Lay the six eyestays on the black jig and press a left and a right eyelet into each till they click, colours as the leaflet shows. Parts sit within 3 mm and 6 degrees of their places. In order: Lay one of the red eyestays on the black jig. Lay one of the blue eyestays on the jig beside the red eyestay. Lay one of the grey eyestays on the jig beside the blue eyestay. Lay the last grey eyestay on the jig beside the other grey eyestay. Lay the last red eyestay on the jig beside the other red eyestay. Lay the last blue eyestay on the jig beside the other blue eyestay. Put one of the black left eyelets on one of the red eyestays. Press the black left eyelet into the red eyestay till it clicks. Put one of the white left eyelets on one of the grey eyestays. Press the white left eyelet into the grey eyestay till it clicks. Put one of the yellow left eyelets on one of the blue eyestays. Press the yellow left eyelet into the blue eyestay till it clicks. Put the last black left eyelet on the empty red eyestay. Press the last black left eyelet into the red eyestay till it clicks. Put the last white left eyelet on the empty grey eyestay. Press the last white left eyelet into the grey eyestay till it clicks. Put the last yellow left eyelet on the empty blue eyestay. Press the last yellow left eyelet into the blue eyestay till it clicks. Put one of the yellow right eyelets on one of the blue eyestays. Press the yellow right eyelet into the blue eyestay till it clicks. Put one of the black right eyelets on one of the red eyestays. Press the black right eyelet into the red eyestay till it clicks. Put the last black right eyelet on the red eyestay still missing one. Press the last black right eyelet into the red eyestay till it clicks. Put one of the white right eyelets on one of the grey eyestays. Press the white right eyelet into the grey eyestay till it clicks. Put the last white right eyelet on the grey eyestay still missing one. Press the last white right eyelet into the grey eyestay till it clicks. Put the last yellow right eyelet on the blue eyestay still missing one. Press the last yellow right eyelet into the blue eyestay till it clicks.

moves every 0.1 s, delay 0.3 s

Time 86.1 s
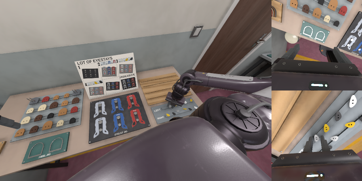C553 R565660330500600500588500453024e616556289 L371597268500600500585500552110e390509197 E469553

R500500499
hold
hold
R500499499500500500497
hold
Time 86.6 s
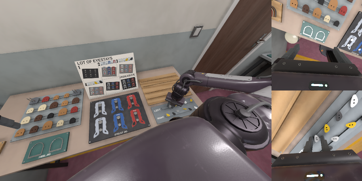C553 R565660330500600500588500453024e616556290 L371597268500600500585500552110e390509197 E469553

R500499499501500500497
hold
hold
hold
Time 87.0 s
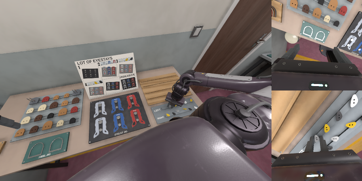C553 R565660330500600500588500453017e616556290 L371597268500600500585500552110e390509197 E469553

R500492499500500500492
R497484497500500500492
R486481493500500500492e500504501
R473481489
